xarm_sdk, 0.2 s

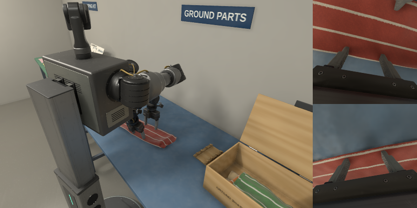R 448 -4 15, -12 0 -99, 0 -100 0, 82. L 322 -5 16, 26 0 -97, 0 -100 0, 79. Base. Camera -370 -711 803, 68 54 -49, 62 -79 -1
right.set_servo_cartesian([448.3, -4.3, 15.4, 179.8, 6.7, 0.2])
right.set_gripper_position(633)
left.set_servo_cartesian([322.4, -5.0, 15.8, 180.0, -15.0, -0.2])
left.set_gripper_position(613)
base.move(0.0, 0.0, 0.0)

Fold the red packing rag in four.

right.set_servo_cartesian([448.5, -4.3, 12.3, 179.8, 6.7, 0.2])
right.set_gripper_position(610)
left.set_servo_cartesian([322.9, -4.7, 14.0, 179.9, -15.1, -0.1])
base.move(-0.2, 0.0, 0.0)
